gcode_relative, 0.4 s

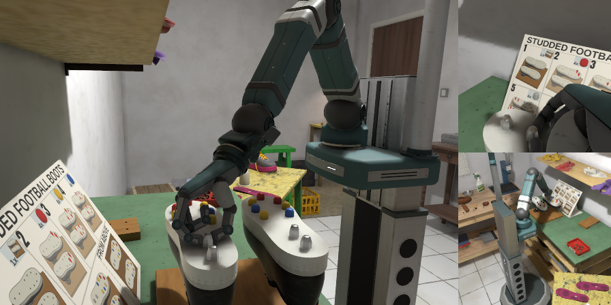R 557 434 181, -2 54 -84, 100 5 0, 2, tips 12 35 106, 18 59 109, 6 44 63. Base. Camera 637 882 409, -24 -95 -19, -97 24 1

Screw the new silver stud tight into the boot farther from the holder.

G91 G1 X-0.1 Y0.9 Z1.8 A6.0 B0.5 C-3.8 S0.0
M100 (middle) 0.0 1.0 -0.9
